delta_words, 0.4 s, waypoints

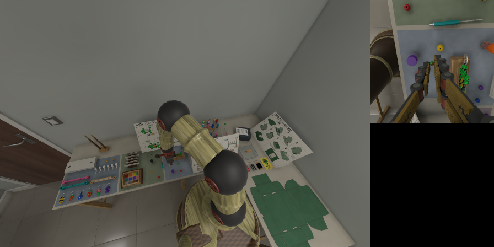R -114 992 365, 0 100 0, -24 0 97, 8. Base. Camera 1110, 0 79 61, 100 0 0

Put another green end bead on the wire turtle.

R right 51 up 4 away 80 ccw 1 tipright 1 close 1 B500500500
